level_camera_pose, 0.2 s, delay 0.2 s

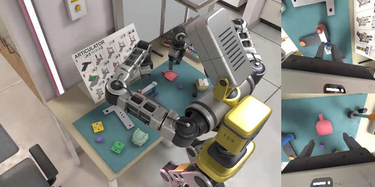R 198 1022 1077, 0 100 0, 62 0 79, 94. L 10 969 902, -1 100 0, -20 0 98, 23. Base. Camera 1138, 0 77 64, 100 1 0
R550755519500600500562500579094 L502742475499600500480500598023 B500500500

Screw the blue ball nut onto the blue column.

L514743481500600500446500584000
